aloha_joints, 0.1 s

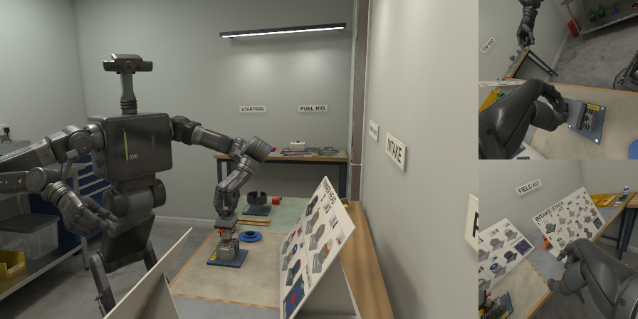R joints -9 75 6 123 55 -36 90, 465 -312 1100, 41 71 -57, 86 -50 -1, 28, tips 15 17 124, 15 77 125, 6 44 74, -10 40 66, -21 39 59. L joints 73 20 -62 65 101 -84 -64, 521 39 1045, 0 -4 -100, 25 97 -4, 18, tips 20 -31 124, 23 -68 126, 5 -60 124, -10 -43 56, -22 -42 51. Torso joints 383. Base. Camera 1265 -632 1420, -70 69 -20, 70 71 -3
[1.275, 0.345, -1.077, 1.135, 1.757, -1.473, -1.116, 0.19, 0.020, -0.031, 0.124, 0.023, -0.068, 0.126, 0.005, -0.060, 0.124, -0.010, -0.043, 0.056, -0.022, -0.042, 0.051, -0.152, 1.301, 0.107, 2.150, 0.965, -0.622, 1.573, 0.29, 0.015, 0.017, 0.124, 0.015, 0.077, 0.125, 0.006, 0.044, 0.074, -0.010, 0.040, 0.066, -0.021, 0.039, 0.059, 0.383, 0.000, 0.000, 0.000]

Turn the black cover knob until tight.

[1.263, 0.370, -1.075, 1.190, 1.730, -1.430, -1.025, 0.03, 0.009, -0.045, 0.119, 0.022, -0.054, 0.122, 0.007, -0.060, 0.123, -0.011, -0.042, 0.056, -0.021, -0.041, 0.051, -0.152, 1.301, 0.106, 2.149, 0.965, -0.622, 1.572, 0.29, 0.015, 0.017, 0.124, 0.015, 0.077, 0.125, 0.006, 0.044, 0.074, -0.010, 0.040, 0.066, -0.021, 0.039, 0.059, 0.383, 0.000, 0.000, 0.000]
